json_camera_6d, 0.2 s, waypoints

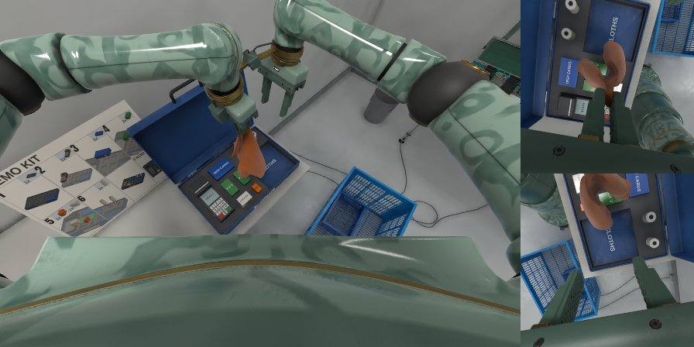R 38 -184 549, -13 56 82, -71 -63 32, 58. L -49 -115 512, 12 34 93, 70 64 -32, 8. Base. Head 0 63. Camera 742, 0 -45 -89
{"right": {"position": [0.038, -0.184, 0.549], "rotation": [-0.697, 0.537, -0.475, -0.705, -0.635, 0.317], "gripper": 0.058}, "left": {"position": [-0.049, -0.115, 0.512], "rotation": [0.709, -0.685, 0.166, 0.695, 0.642, -0.324], "gripper": 0.008}, "base": [0.000, 0.000, 0.000], "head": [-0.001, 1.100]}

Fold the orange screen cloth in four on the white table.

{"right": {"position": [0.049, -0.193, 0.545], "rotation": [-0.691, 0.512, -0.511, -0.705, -0.634, 0.318], "gripper": 0.062}, "left": {"position": [-0.049, -0.113, 0.507], "rotation": [0.778, -0.605, 0.171, 0.622, 0.702, -0.346], "gripper": 0.005}, "base": [0.000, 0.000, 0.000], "head": [-0.002, 1.100]}
